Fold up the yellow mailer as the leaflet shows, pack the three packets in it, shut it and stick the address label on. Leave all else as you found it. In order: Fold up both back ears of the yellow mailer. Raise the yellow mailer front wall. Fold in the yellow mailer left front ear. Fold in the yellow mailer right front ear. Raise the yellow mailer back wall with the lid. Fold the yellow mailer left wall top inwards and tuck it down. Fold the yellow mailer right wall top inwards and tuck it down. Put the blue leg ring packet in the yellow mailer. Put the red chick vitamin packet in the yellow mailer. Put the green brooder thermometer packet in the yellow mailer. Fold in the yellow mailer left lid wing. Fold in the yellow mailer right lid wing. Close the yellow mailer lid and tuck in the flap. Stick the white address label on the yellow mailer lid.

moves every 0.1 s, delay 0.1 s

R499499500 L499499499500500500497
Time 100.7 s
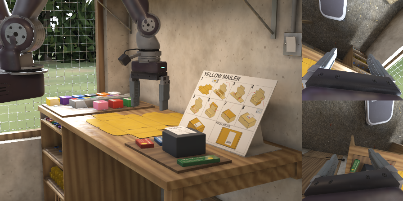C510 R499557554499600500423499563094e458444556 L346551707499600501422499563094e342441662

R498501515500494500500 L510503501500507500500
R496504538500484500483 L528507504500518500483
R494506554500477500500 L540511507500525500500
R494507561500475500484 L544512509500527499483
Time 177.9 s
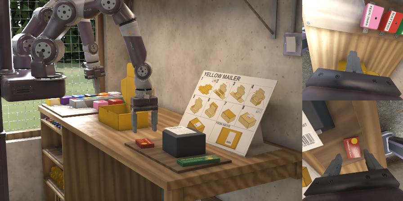C510 R494599650500600501404500471067e463478652 L433583794512599509587485547000e403463772

hold
R499499500500500500500
R499501500
R499508500
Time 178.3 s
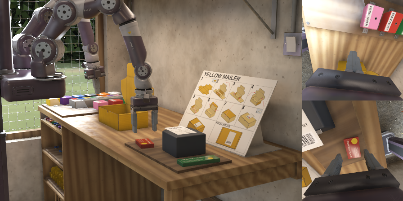C510 R494599650500600500404500471067e463478652 L433583794512599509587485547000e403464772

R498516500500501500500
R498520500
R499521500
R499519500
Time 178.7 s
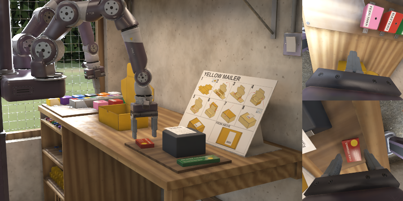C510 R493606650500600500404500471067e466483652 L433583794512599509587485547000e403463772

R499516500
R499509500
hold
hold
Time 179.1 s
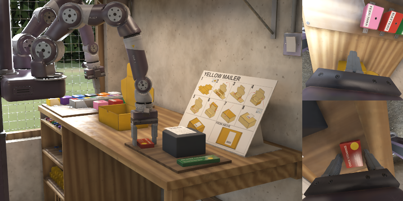C510 R494612650500600500404500471067e469489651 L433583794512599509587485547000e403463772

R499499500500500500497
R499499500500500500496 L499499500
R499499500500500500497
hold
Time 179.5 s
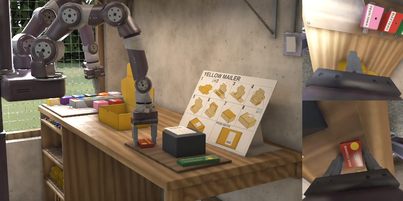C510 R494612650500600500404500471061e469489651 L433583794512599509587485547000e403463772

R499499500500500499497
hold
R499499500500500500497
hold
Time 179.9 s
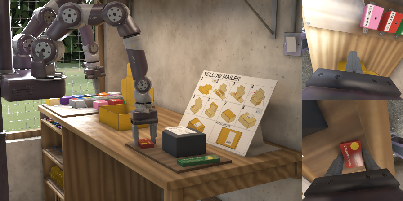C510 R494612650501600500404501471058e469489651 L433583794512599509587485547000e403463772

R499499500500500500497
hold
R499499500500500500497
hold
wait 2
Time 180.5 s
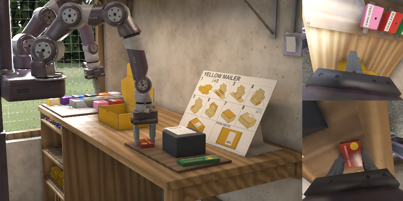C510 R494612650500600500404500472051e469489651 L433583794512599509587485547000e403463772

hold
hold
R498499501
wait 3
R498481506500504500500
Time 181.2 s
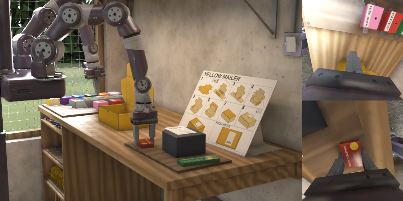C510 R493612650500600500404500472051e469489652 L433583794512599509587485547000e403463772

R496464514500509500500
R492458528500514500500
R488463542501518500500
R487468551501521500500
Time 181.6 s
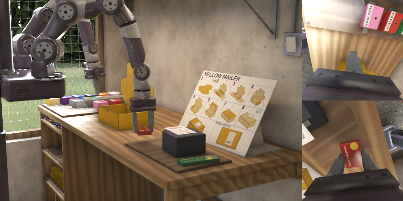C510 R492601656500600500402500483051e464479656 L433583794512599509587485547000e403463772

R487472555501522500500
R486476556501523501500
R485480558501523501500
R485485559501524501500
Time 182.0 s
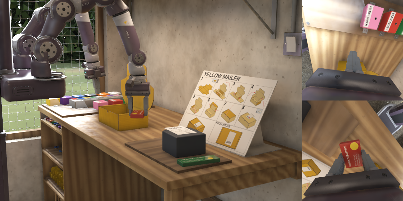C510 R487588681501600499402501518051e455470670 L433583794512599509587485547000e403463772

R484490560501525500500
R484495561502525500500
R484500560502524501500
R484504560501524501500
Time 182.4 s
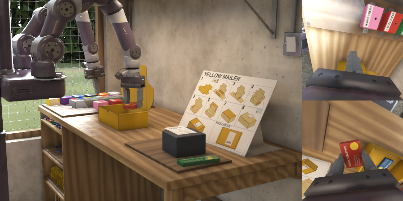C510 R481585702501600499412501547051e449468684 L432583794512599509587485547000e403463772

R484508559501523501500
R485512554501521500500
R488517547502519500500
R491522536502516500500
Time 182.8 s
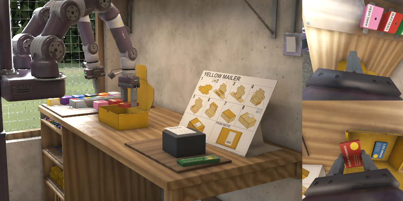C510 R475589728500600498434501575051e446474698 L432583794512599509587485547000e403463772

R494526527502513500500
R497531519501511500500
R499535513501509500500
R500532506501506499500
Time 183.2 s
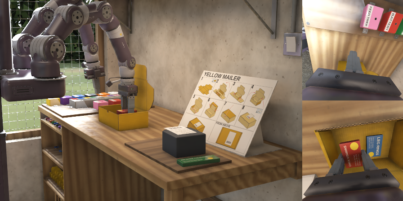C510 R473601739500600499449501586051e447485707 L432583794513599509587485547000e403463772

R500525502
R499519500501501500500
R499514499
R500508499
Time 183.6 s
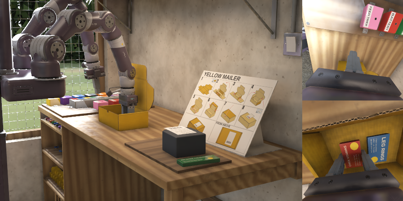C510 R473612740500600499452500588051e449495711 L432583794512599509587485547000e403463772

hold
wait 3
R499499499
hold
R499499498
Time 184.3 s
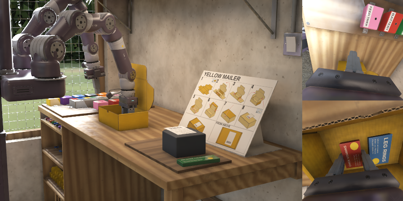C510 R473613740500600500452500588051e449497711 L432583794512599509587485547000e403463772

hold
hold
hold
R500499499500500500513
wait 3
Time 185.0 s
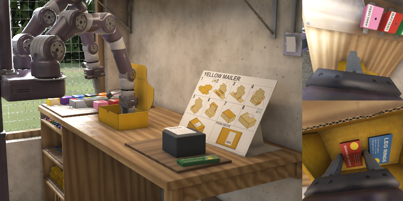C510 R473613740500600500452500588064e449497711 L432583794512599509587485547000e403463772

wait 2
R499487499
R499466498
R501454493
R504456486
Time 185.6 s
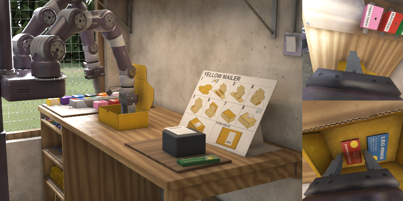C510 R473610740500600500452500588064e448492710 L433584794512599509587485547000e403463772

R509462476499501500500
R514465467
R519467458500501500500
R522469451500501499500
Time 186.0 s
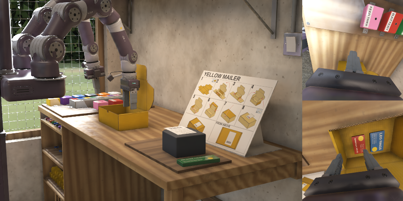C510 R477591731501600500453500588064e447478701 L432583794512599509587485547000e403463772

R523471446500501498500
R524473444500502498500
R524476444501502498497
R525478444501501497500
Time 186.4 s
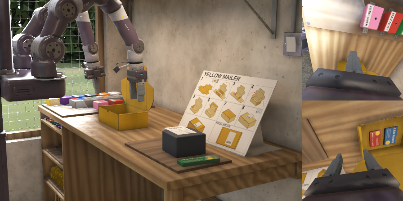C510 R485580713502600501454500589064e448467685 L432583794512599509587485547000e403463772

R526480443500501497500
R526483442500502497500
R526487442500502497500
R526489441500502497500
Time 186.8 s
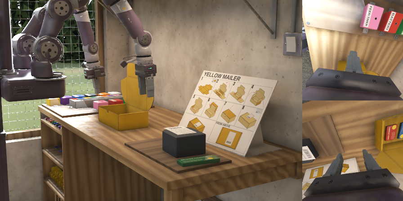C510 R497570688506600504456499590061e448462671 L432583794512599509587485547000e403463772

R526493440500502497500
R527497440
R527501441500502498500
R527505441500502497500
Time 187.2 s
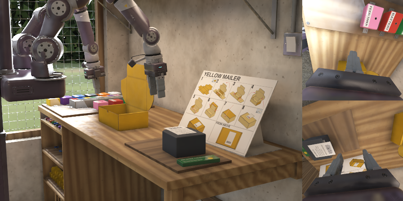C510 R508568664510599506458499591061e452462659 L432583794512599509587485547000e403463772

R526509441500502497500
R525512441500502497500
R525515441500502496500
R525518443500502496500
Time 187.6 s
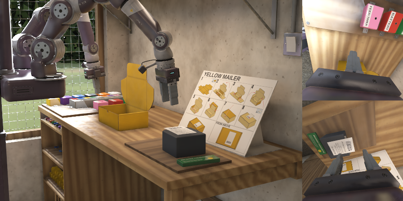C510 R519571640513599507460499592061e459469646 L433583794512599509587485547000e403463772

R525521443500502495500
R524523445500502495500
R522527448
R520533453
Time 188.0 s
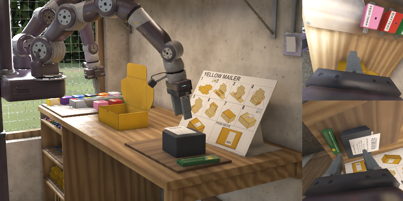C510 R530580617518598508463499593061e466482633 L433583794512599509587485547000e403463772

R518538460500501499500
R515541467
R510532477
R504516489
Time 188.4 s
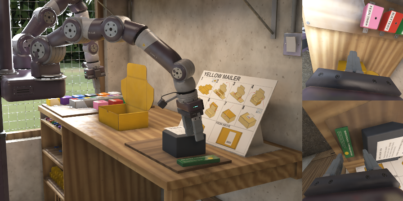C510 R538595600519598509463499593061e472504622 L433583794512599509587485547000e403463772

hold
hold
hold
hold
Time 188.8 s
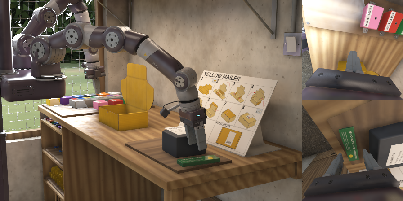C510 R539599598520598508464499593061e473510621 L432583794512599509587485547000e403463772

hold
R499499501
hold
hold
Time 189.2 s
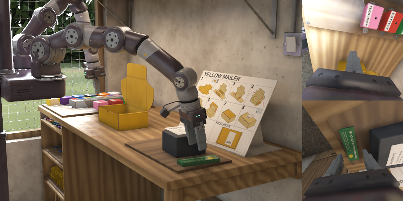C510 R539599598520598508464500593061e473510621 L433583794512599509587485547000e403463772

hold
hold
R502507499
R504514498500499500500
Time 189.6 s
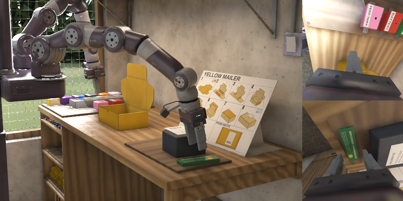C510 R539599598520598508464500593061e473510621 L433583794512599509587485547000e403463772

R503519498
R502519498
R500518499
R500515500
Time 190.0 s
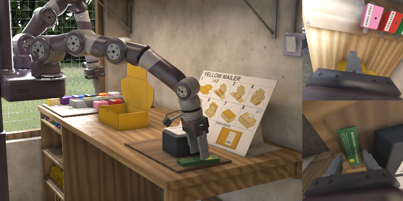C510 R541607597519598509463499593061e474520620 L433583794512599509587485547000e403463772

R499509501
hold
R499499500
R499498500499500500497
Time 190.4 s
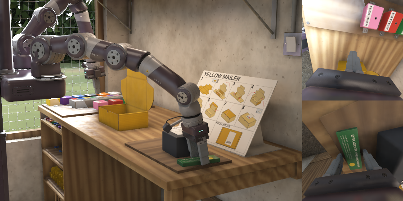C510 R541611597519598508463499593061e474525620 L433583794512599509587485547000e403463772

R498499500499500500496
R498498501500500500497
hold
R499498500500500500497
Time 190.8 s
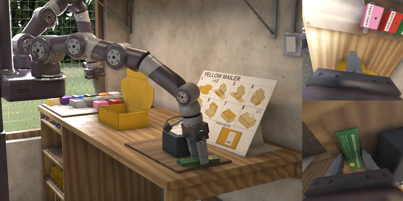C510 R541611597519598508463500593055e474524621 L433583794512599509587485547000e403463772

R499499500
R499499500500500499497
hold
R498498501500500500497
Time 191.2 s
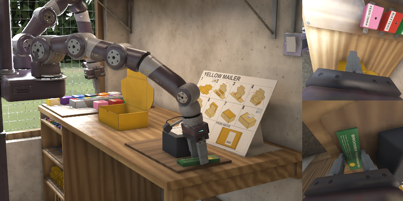C510 R541611597520598508463500593049e474525620 L433583794512599509587485547000e403463772

hold
R498499501500500500497
hold
hold
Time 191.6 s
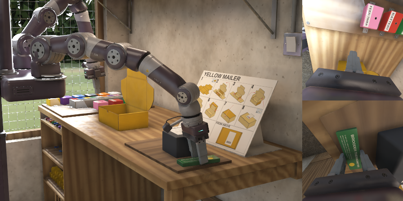C510 R541611597519598508463500593045e474524621 L433583794512599509587485547000e403463772

R499499500
hold
hold
R497474503500497499500
R495450506499495499500
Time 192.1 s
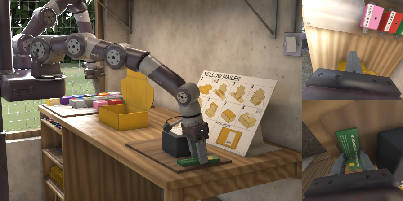C510 R541611597519598508462500593045e474525620 L433583794512599509587485547000e403463772

R492441512499493498500
R487450520499491497500
R483460529499489498500
R479469537499488500500
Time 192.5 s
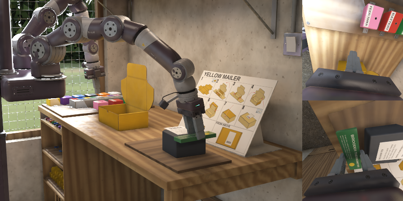C510 R538590603522597509453503588044e471501623 L432583794512599509587485547000e403463772

R474477547500486501500
R470483554501484502500
R468489558501483502500
R469494559500483501500
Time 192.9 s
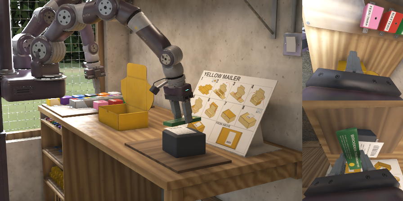C510 R529582620520597512438503578044e465483633 L433583794512599509587485547000e403463772

R468498560500482500500e490476528 Le500500500
R468499560501481499500
R469498560501482500500
R468498560500482500500
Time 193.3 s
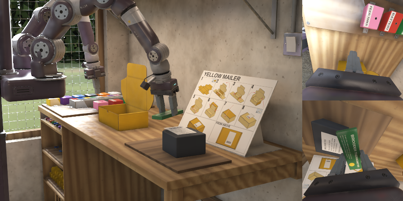C510 R515581647516597516419504558044e461473644 L433583794512599509587485547000e403463772

R468497560498483499500
R468496559498483499500
R468497560499483499500
R468498559500482500500
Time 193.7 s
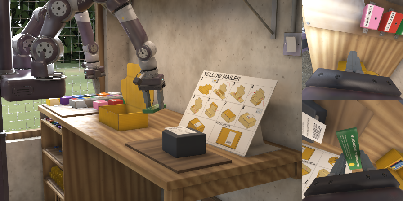C510 R504580668514598517408506539044e455467658 L432583794512599509587485547000e403463772

R468499559501482500500
R469499559502482499500
R469499559502482499500
R469497559502482499500
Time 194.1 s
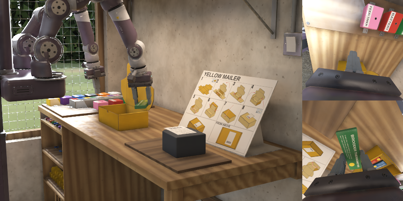C510 R492580692510598519402507516044e449465670 L433583794512599509587485547000e403463772

R469497559502483500500
R469497559502483500500
R470500559501482501500
R471503558500483502500
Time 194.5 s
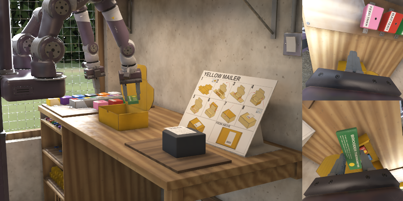C510 R478580720506597523401508488044e443466682 L432583794512599509587485547000e403463772

R474508553499484502500
R479514544499485502500
R483521534499487502500
R488527526499489502500
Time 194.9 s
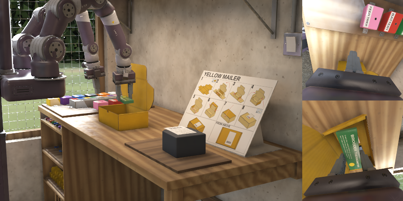C510 R469585740498598520406505466044e441471696 L432583794512599509587485547000e403463772

R491535518499490503500
R494540512500491503500
R497536505501494502500
R499528502501497501500
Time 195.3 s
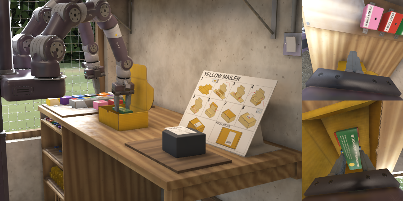C510 R466600747491598518411500454044e445484706 L432583794512599509587485547000e403463772

R500520500
R499515499
R500508499
hold
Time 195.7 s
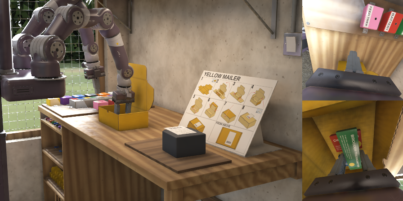C510 R465608747490598518412500452044e447492708 L432583794512599509587485547000e403463772

hold
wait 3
R499498498
hold
hold
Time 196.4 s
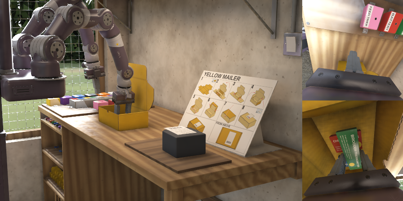C510 R466608747491598518412500453044e447492708 L432583794512599509587485547000e403463772

hold
R500500499500499500513
hold
L500499499499500500500
R499496499
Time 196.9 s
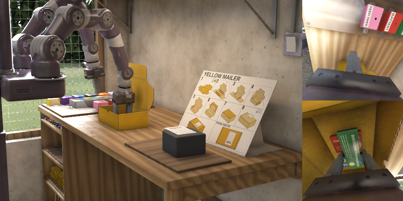C510 R466608747490598518412500452057e447493708 L432583794512599509587485547000e403463772

R499484499
R497471499 L499499499
R490466499496500499500
R483469499492500498486 L501498500
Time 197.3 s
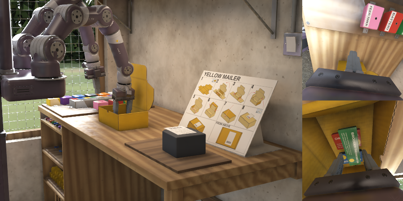C510 R466604747490598518412500452057e446488707 L433584794512599508587485547000e403464773

R480478499491500497500 L514495505496501497500
R480485499493500497500 L529491510491502493500
R479492498494500497489 L540488512488503491500
R475498497494500497500 L547486514487504489500
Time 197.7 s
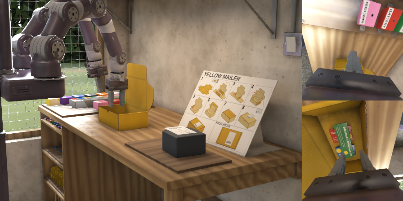C510 R459593747494599509412499452043e438479708 L436582796515599505587485547000e403465775

R475505496495500497500 L549486514487503489500
R478510496497500497500 L548487512489502491500
R485514497498500498500 L543490507493502493500
R492517498 L536493500495501494500
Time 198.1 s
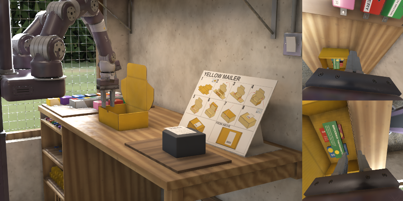C510 R450593746499600501412500452032e431478711 L455577802528595486587482546000e406471781

R497517498 L528495494493501494500
R500513499 L519497492488502492500
R500509499501500500468 L512498491486503490500
L505501488491502493500
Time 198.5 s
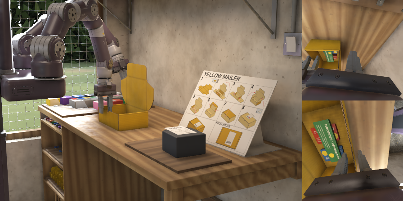C510 R447601746500600500412500452032e431483714 L470575801536589473586479546000e410478783

L501502486
L499501489
hold
hold
